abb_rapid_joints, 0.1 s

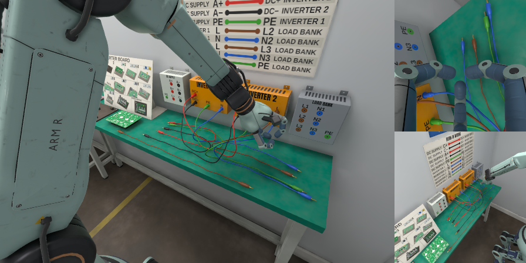R joints 9 14 111 -60 32 -82, 500 -206 147, 33 -54 -77, -42 65 -63, 16, tips 0 -16 133, 14 8 133, -14 8 132. Torso joints 189. Camera -2 -275 519, 66 47 -58, 55 -84 -6
MoveAbsJ [9.3,13.9,110.6,-59.9,32.0,-82.4], vmax, fine, tool0;
g_MoveTo 16.4;
Set_thumb [0.0,-15.8,132.7];
Set_index [14.3,8.1,132.5];
Set_middle [-14.2,8.1,132.2];
Set_torso [189.0];

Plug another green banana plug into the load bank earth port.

MoveAbsJ [12.1,18.4,107.3,-58.2,36.8,-71.9], vmax, fine, tool0;
g_MoveTo 16.8;
Set_thumb [0.0,-15.7,132.7];
Set_index [14.8,8.4,132.3];
Set_middle [-14.9,8.2,132.4];
